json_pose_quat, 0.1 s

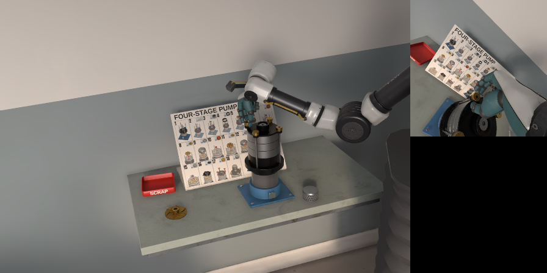R 573 -393 283, 1 1 -100, 58 -82 0, 28, tips 15 26 124, 23 68 126, 6 68 125, -10 40 66, -22 39 60. Base. Camera 259 943 880, 30 -85 -43, -95 -29 -9
{"arm": {"position": [0.573, -0.393, 0.283], "rotation": [0.001, -0.953, -0.303, -0.005], "gripper": 0.028, "thumb": [0.015, 0.026, 0.124], "index": [0.023, 0.068, 0.126], "middle": [0.006, 0.068, 0.125], "ring": [-0.010, 0.040, 0.066], "little": [-0.022, 0.039, 0.060]}, "base": [0.000, 0.000, 0.000]}

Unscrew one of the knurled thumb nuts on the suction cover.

{"arm": {"position": [0.573, -0.392, 0.282], "rotation": [0.000, -0.999, -0.054, -0.001], "gripper": 0.027, "thumb": [0.015, 0.025, 0.124], "middle": [0.006, 0.069, 0.125], "little": [-0.021, 0.039, 0.060]}}
